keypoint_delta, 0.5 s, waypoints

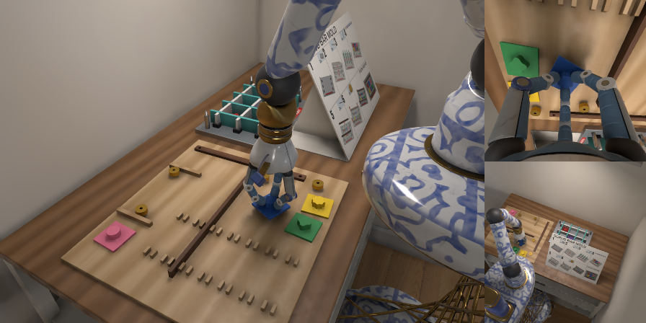R 53 478 532, -1 100 -1, -62 0 78, 21, tips 0 -19 146, 16 9 146, -16 9 146. Base. Camera 522, -1 59 81, 100 2 0

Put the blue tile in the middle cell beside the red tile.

R492447585493499511507499485t500513494i482490490m518490490 B500500500
